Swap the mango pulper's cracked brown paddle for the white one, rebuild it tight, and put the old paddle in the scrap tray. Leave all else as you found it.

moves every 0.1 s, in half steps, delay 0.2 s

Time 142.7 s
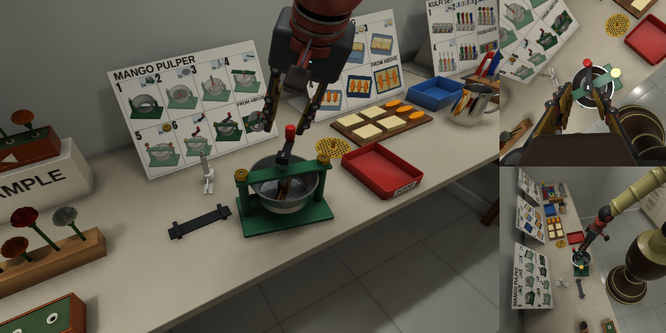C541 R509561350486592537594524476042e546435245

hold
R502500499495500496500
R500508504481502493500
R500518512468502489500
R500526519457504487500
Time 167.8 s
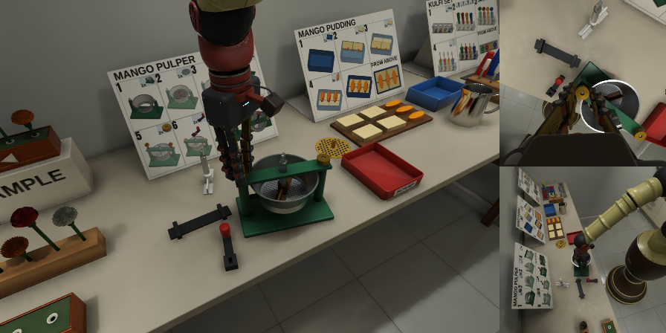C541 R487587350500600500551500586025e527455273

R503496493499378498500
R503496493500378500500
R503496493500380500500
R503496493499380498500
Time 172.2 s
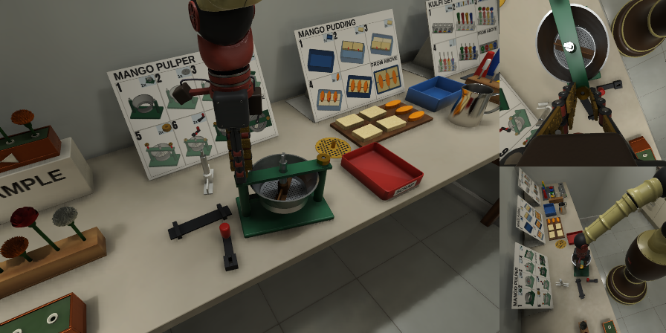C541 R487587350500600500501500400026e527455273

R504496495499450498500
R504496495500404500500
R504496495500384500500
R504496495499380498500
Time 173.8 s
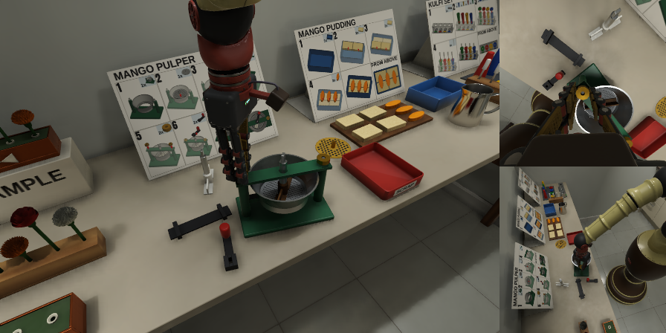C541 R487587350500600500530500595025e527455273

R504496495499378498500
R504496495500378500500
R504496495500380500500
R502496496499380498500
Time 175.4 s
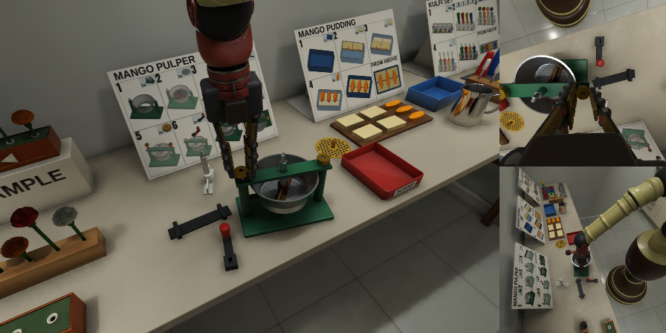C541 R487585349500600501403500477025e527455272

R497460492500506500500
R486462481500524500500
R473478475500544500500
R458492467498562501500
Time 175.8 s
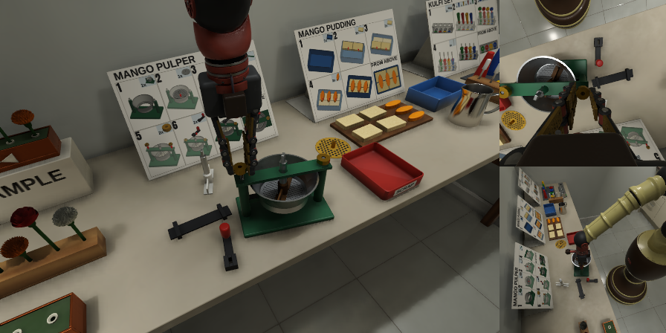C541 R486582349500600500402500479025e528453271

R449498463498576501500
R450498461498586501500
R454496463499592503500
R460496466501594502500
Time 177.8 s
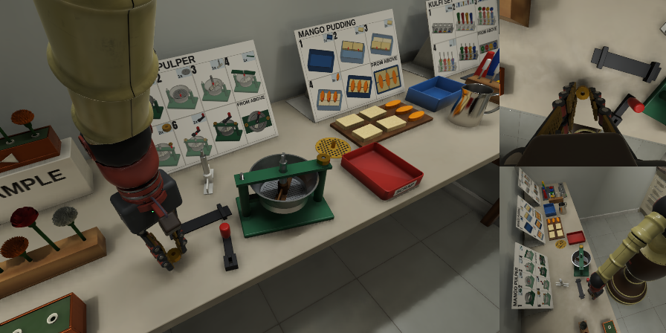C541 R451614322500600500571500570025e503469270

R502510499
R502520499
R502522499
R502512499500500500517
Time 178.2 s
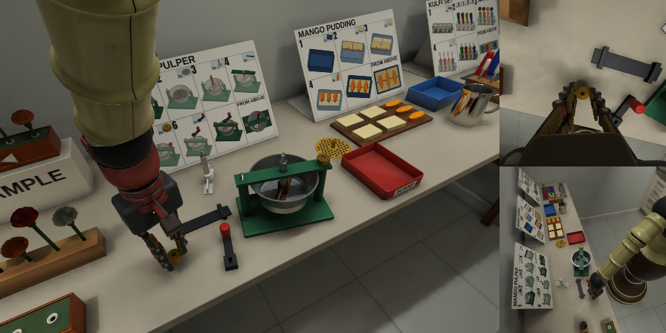C541 R451616322500600500571500570025e503469270

R503504498
R503500498
hold
hold
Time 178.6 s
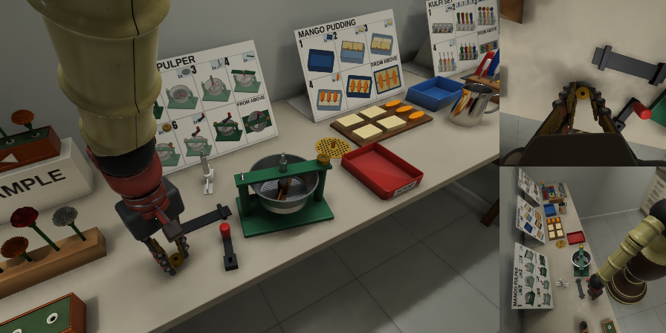C541 R451619322500600500571500570025e501472271

hold
hold
hold
hold
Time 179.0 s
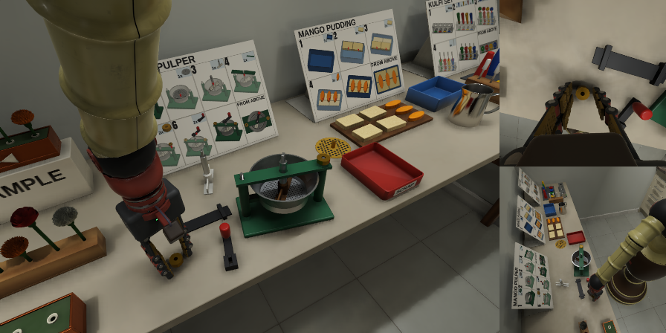C541 R451620322500600500571500570042e501472271

R502474499
R504450500500504500500
R515430505501518502500
R531424509500534500500
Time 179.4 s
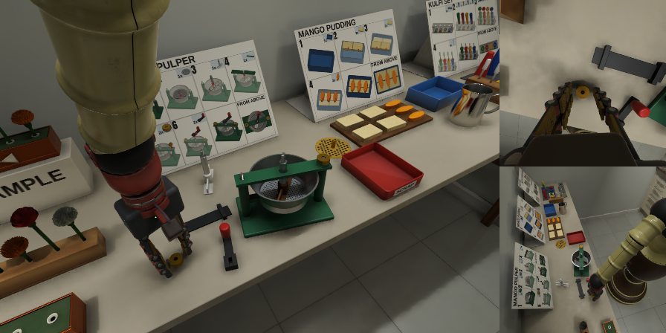C541 R451616322500600500571500570042e502471271

R545418519500554500500
R555416525498570501500
R562414528498578501500
R563416527499580498500
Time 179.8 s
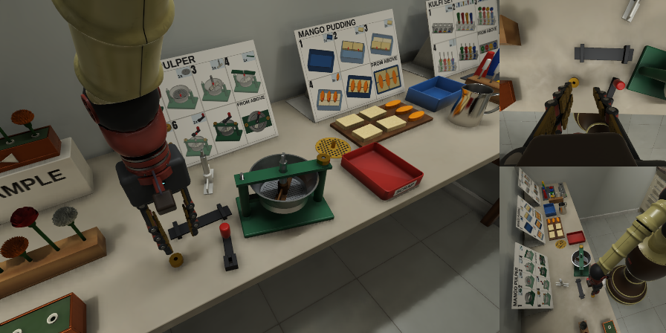C541 R458600325499600500590501544042e509461267

R566420527499582498500
R570426530499586498500
R577436533497592499500
R581446537497594499500
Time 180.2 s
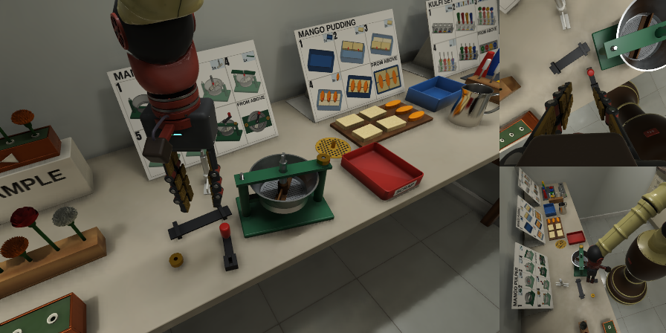C541 R472583331499600501599501485042e521452263

R584458537499594498500
R586468536499594498500
R589482537499594498500
R590492539501596497500
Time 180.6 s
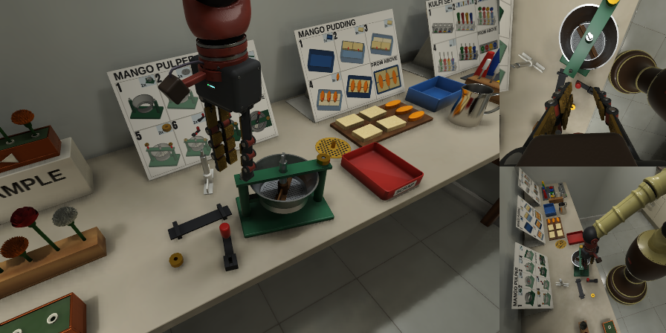C541 R489573339499600500565500424042e531447261

R591500537501596497500
R591504537500594500500
R591510537500592500500
R589516537501590497500
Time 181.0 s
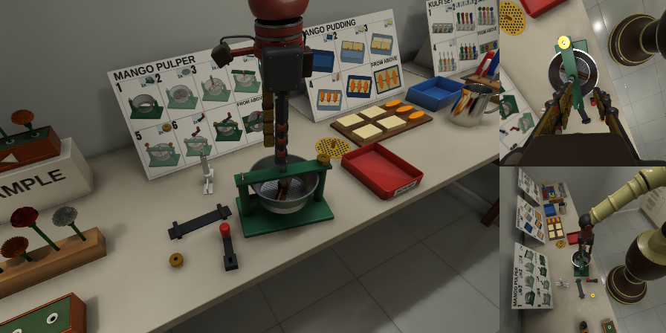C541 R508572348500600500499500400042e538446264

R577520533501578497500
R563520527502564499500
R545516519502546499500
R531512512502530499500
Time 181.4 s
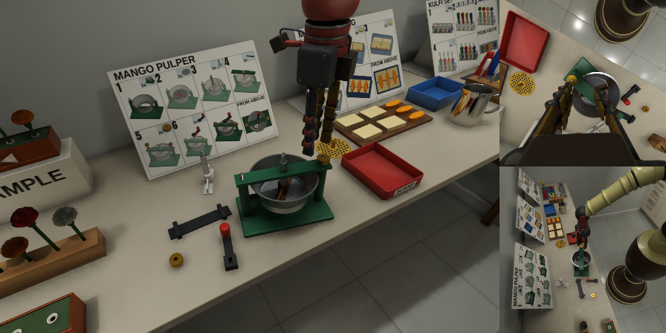C541 R525576356500600499440499420042e544449269

R515506505502516499500
hold
hold
hold
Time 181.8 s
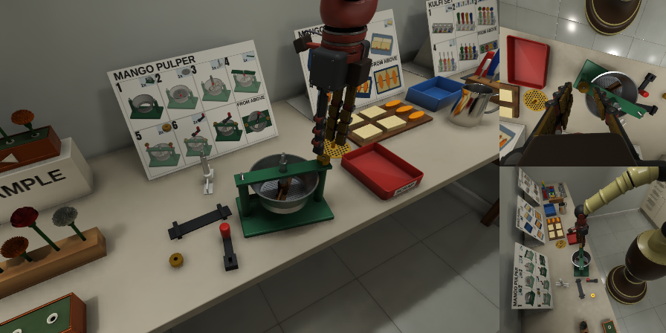C541 R531578359500600500425500434042e547450272

R501496497
hold
R501506497
R498520497500502500500
R497530495500504500500
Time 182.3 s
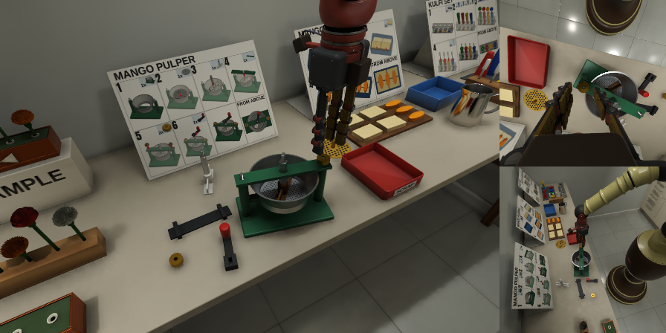C541 R530578358500600500425500433042e547450272

R499530498
R501524497
R501518497
R501510497500500500476
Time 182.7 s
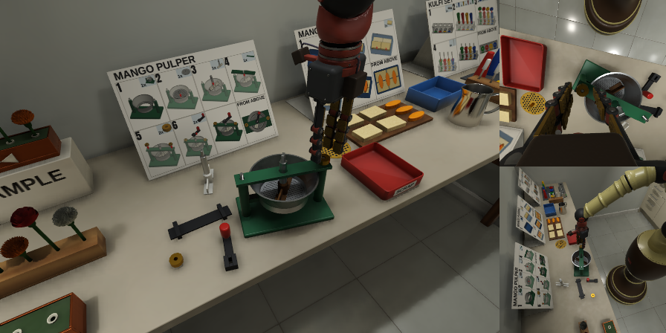C541 R530584358500600500424500435042e546453275

R501504497
hold
hold
hold
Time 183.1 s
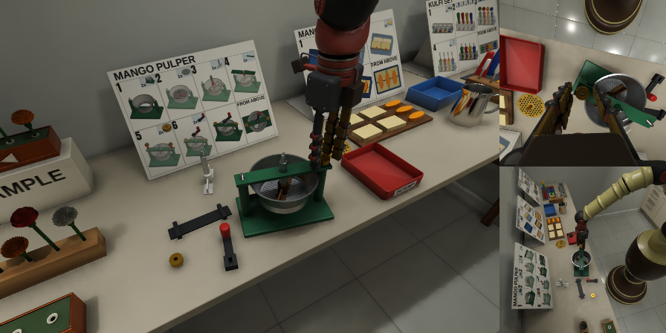C541 R530588358500600500424500435042e546454276

hold
hold
hold
hold
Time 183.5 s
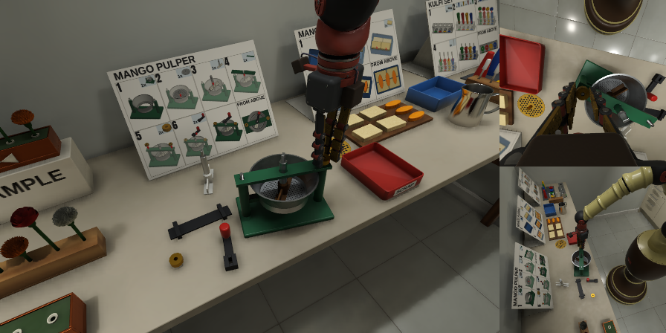C541 R530588358500600500424500435026e546454276

R501496497500476500490
R501496497500450500500
R501496497500420500500
R501496497500396500500
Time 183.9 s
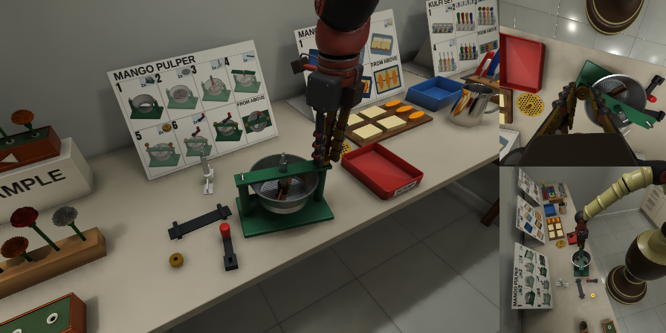C541 R530588358500600500429500430026e546454276

R500496496500384500500
R500496496500382500500
R500496496500382500500
R501496494499382498500
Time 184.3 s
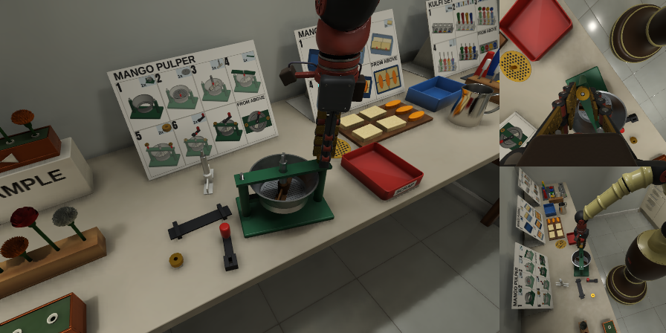C541 R530588358500600500493500400025e546454276

R501496494499382498500
R501496494499382498500
R501496494499384498500
R501496494499384498506
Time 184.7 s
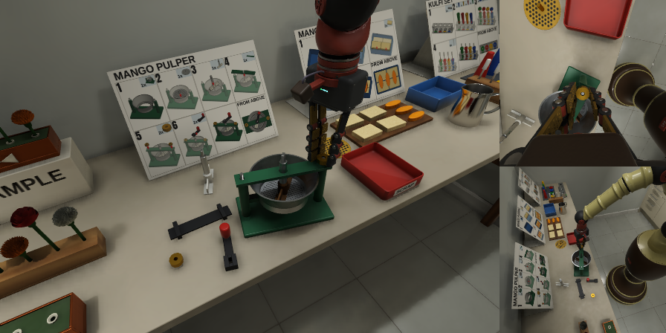C541 R530588358500600500573500431025e546454276

R501496494499382498500
R501496494499382498500
R501496494499382498500
R501496494499382498500
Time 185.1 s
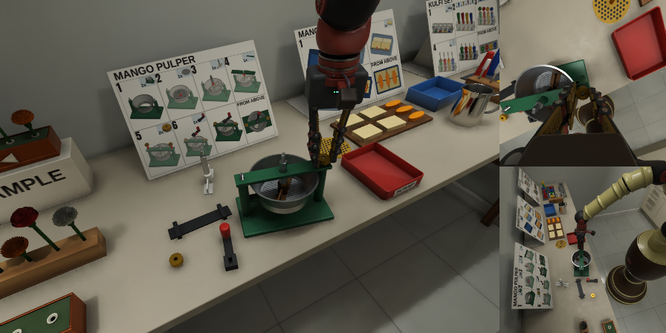C541 R530588358500600500599500512025e546454276

R501496494499382498500
R501496494501382497500
R501496494502382499500
R501496494500382500500
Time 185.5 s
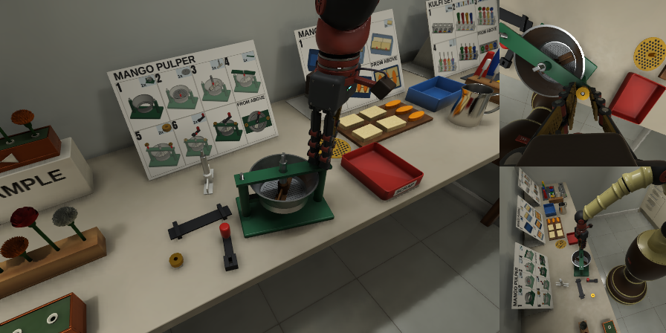C541 R530587358500600500553500585025e546454276

R502496496499382498500
R502496496499384498500
R502496496500384500500
R502496496500382500500
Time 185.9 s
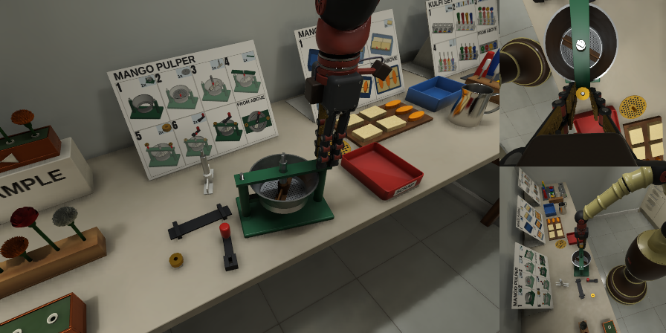C541 R530587358500600500468500595025e546454276

R502496496502382499500
R502496496502390499514
R502496496500432500508
R502496496499476498500
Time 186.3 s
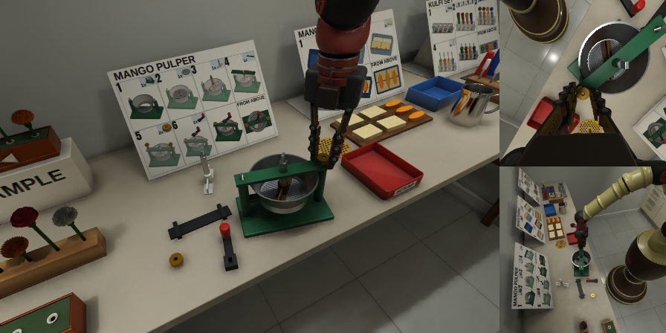C541 R530587358500600500407500536025e546454276

hold
R501498497500500500500
hold
R502498499500508500500
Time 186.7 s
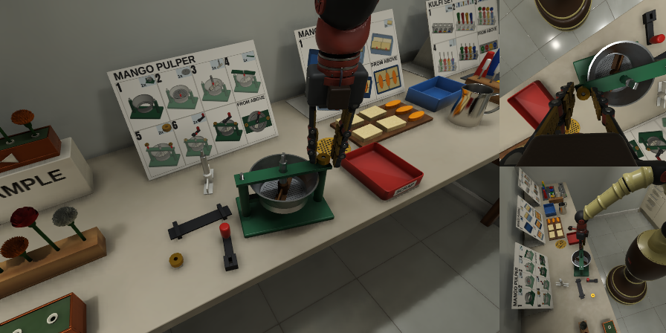C541 R530587358500600500400500506035e546454276

R500496500500550500500
R499496498500594500500
R501496497500612500500
R501496497501616502500
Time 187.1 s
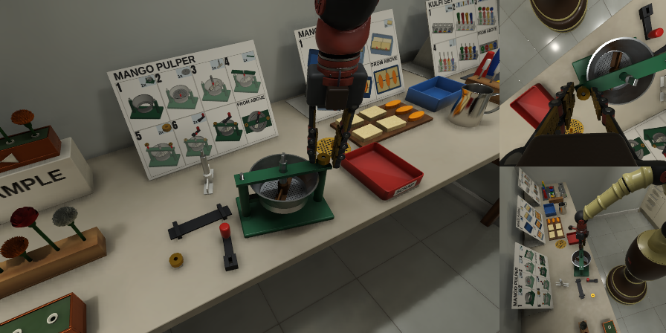C541 R530587358500600500402500521034e546454276

R501496497501618502500
R501498497500618500500
R502498499500618500500
R502498499500616500500
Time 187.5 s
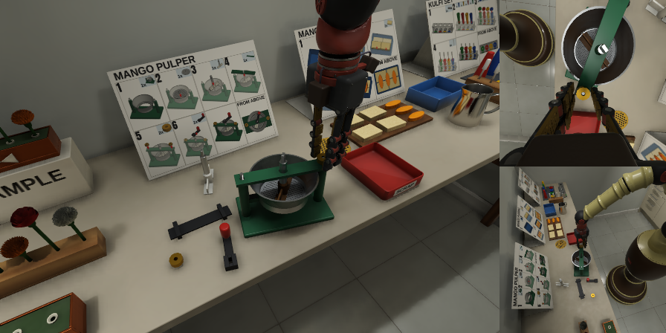C541 R530587358500600500453500588034e546454276

R501496497500616500500
R501496497500618500500
R501496497500618500500
R502498499500616500500
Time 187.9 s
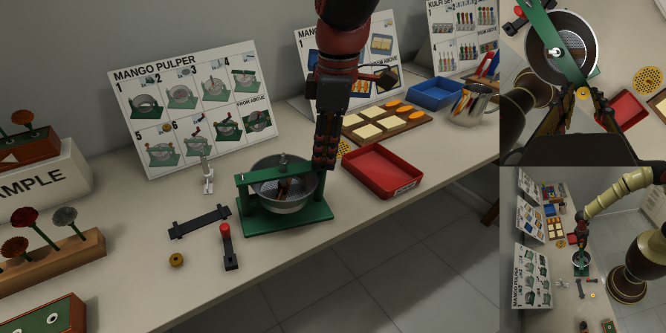C541 R530587358500600500538500593034e546454276

R502498499501616502500
R501498497501618502500
R502496496498618501500
R501496497498616501500
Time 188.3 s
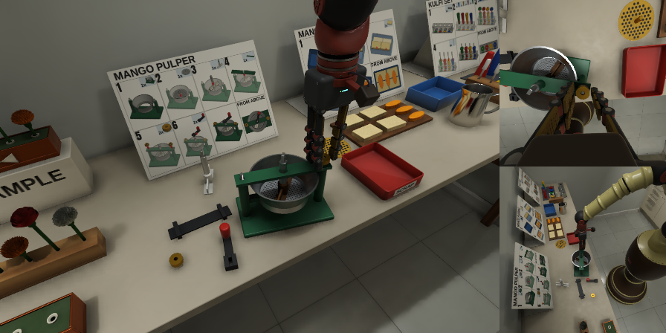C541 R530588358500600500595500530034e546454276

R502496499500616500500
R501496497500618500500
R501496497501618502500
R501498497501616502496
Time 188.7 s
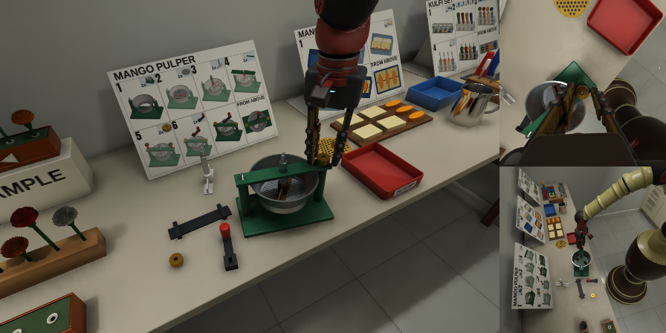C541 R530587358500600499584499445034e546454276

R501498497500616500500
R502498499500610500488
R500496500500568500500
R501496497500524500500
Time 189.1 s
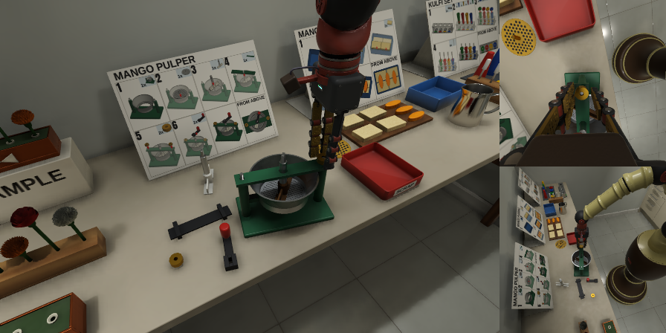C541 R530587358500600500511500401033e546454276

hold
hold
R501496494500500500495
hold
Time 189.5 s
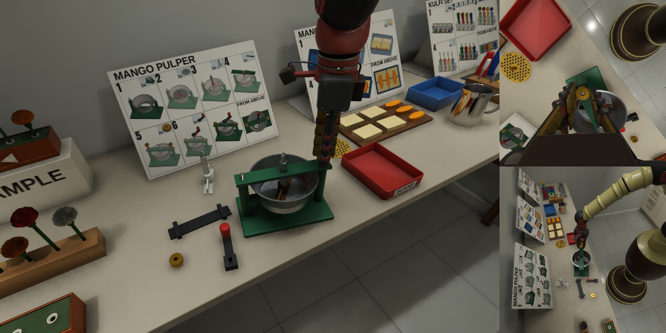C541 R530587358500600500480500402025e546454276

hold
R501496494500450500500
R501496494500400500500
R501496494500382500500
R501496494500382500500
R501496494500380500500
